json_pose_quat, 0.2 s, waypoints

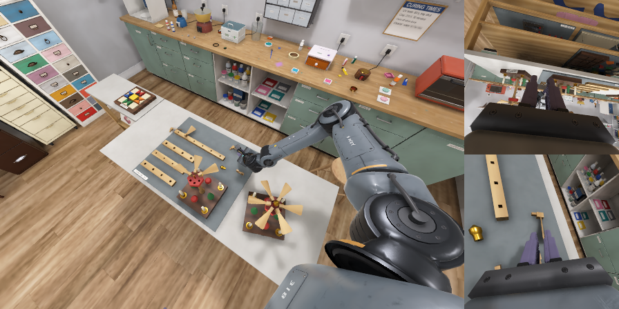R 515 -412 86, 68 -29 -67, 9 -88 47, 15. L 214 257 140, 19 -74 -64, 97 25 0, 20. Base. Camera 208 -47 867, 37 -35 -86, -69 -72 0
{"right": {"position": [0.515, -0.412, 0.086], "rotation": [0.208, 0.906, 0.129, 0.346], "gripper": 0.015}, "left": {"position": [0.214, 0.257, 0.140], "rotation": [0.333, 0.555, 0.716, -0.260], "gripper": 0.020}, "base": [0.000, 0.000, 0.000]}

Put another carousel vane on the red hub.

{"right": {"position": [0.528, -0.420, 0.066], "rotation": [0.209, 0.906, 0.130, 0.344]}}
